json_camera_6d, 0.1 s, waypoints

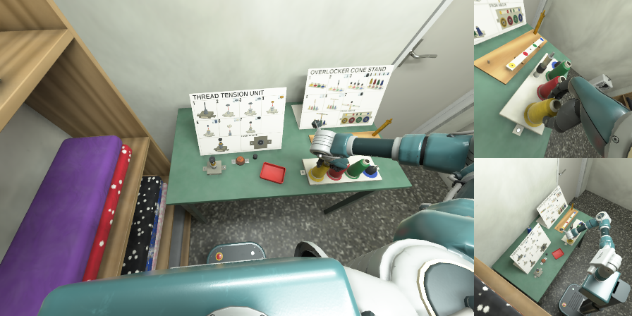R 376 29 721, 0 48 88, 100 -7 4, 35, tips 15 19 125, 24 69 125, 7 69 125, -10 42 56, -22 42 51. Base. Head -5 60. Camera 757, 0 -50 -87
{"arm": {"position": [0.376, 0.029, 0.721], "rotation": [-0.079, -0.876, 0.476, 0.997, -0.067, 0.041], "gripper": 0.035, "thumb": [0.015, 0.019, 0.125], "index": [0.024, 0.069, 0.125], "middle": [0.007, 0.069, 0.125], "ring": [-0.010, 0.042, 0.056], "little": [-0.022, 0.042, 0.051]}, "base": [0.000, 0.000, 0.000], "head": [-0.087, 1.049]}

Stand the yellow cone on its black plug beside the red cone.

{"arm": {"position": [0.376, 0.032, 0.728], "rotation": [-0.078, -0.877, 0.475, 0.997, -0.067, 0.041], "gripper": 0.021, "thumb": [0.016, 0.031, 0.123], "index": [0.023, 0.062, 0.124], "middle": [0.006, 0.063, 0.123], "ring": [-0.010, 0.042, 0.056], "little": [-0.021, 0.042, 0.051]}, "base": [0.000, -0.001, 0.000], "head": [-0.086, 1.047]}
